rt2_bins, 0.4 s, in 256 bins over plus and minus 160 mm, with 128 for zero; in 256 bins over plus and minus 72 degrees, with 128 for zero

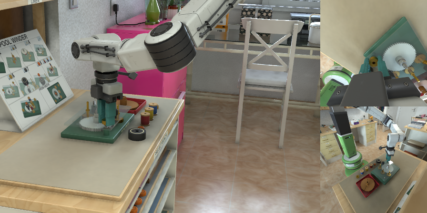R 694 71 78, 0 0 -100, 83 -56 0, 25. Base. Camera 282 1294 554, 19 -93 -32, -98 -21 3

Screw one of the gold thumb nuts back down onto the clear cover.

0 128 128 128 128 128 47 255 128 128 128
